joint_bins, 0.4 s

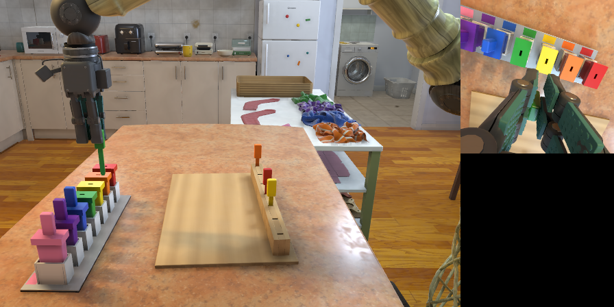R joints 135 19 -26 68 6 -65 7, 812 -650 214, -1 0 -100, -65 -76 0, 11. Torso joints 650. Base. Camera 1112 126 454, -62 -71 -34, -75 66 1

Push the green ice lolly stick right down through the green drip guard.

96 135 138 72 133 103 135 0 128 128 128 128
